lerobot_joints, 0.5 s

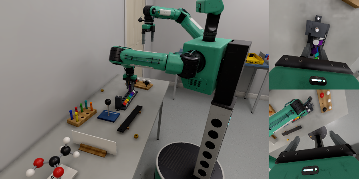R joints 123 17 -92 96 -58 95 -101, 487 7 475, 0 0 -100, 0 -100 0, 110. L joints 94 22 -118 91 93 -63 -4, 598 87 75, 0 0 -100, -95 -32 0, 32. Torso joints 672. Base. Camera -215 1117 722, 53 -72 -45, -80 -60 2
{"right_j1.pos": 123.2, "right_j2.pos": 17.4, "right_j3.pos": -92.0, "right_j4.pos": 95.6, "right_j5.pos": -57.7, "right_j6.pos": 94.8, "right_j7.pos": -101.0, "right_grip.pos": 100, "left_j1.pos": 94.1, "left_j2.pos": 22.2, "left_j3.pos": -118.0, "left_j4.pos": 91.1, "left_j5.pos": 93.4, "left_j6.pos": -63.5, "left_j7.pos": -4.2, "left_grip.pos": 29, "t1.pos": 672.4, "forward.pos": 0.0, "left.pos": 0.0, "turn_left.pos": 0.0}

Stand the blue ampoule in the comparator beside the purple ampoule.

{"right_j1.pos": 123.3, "right_j2.pos": 17.4, "right_j3.pos": -91.9, "right_j4.pos": 95.6, "right_j5.pos": -57.7, "right_j6.pos": 94.9, "right_j7.pos": -101.0, "right_grip.pos": 100, "left_j1.pos": 97.8, "left_j2.pos": 25.1, "left_j3.pos": -116.5, "left_j4.pos": 93.8, "left_j5.pos": 95.8, "left_j6.pos": -66.5, "left_j7.pos": -5.6, "left_grip.pos": 29, "t1.pos": 672.2, "forward.pos": 0.2, "left.pos": 0.0, "turn_left.pos": 0.0}
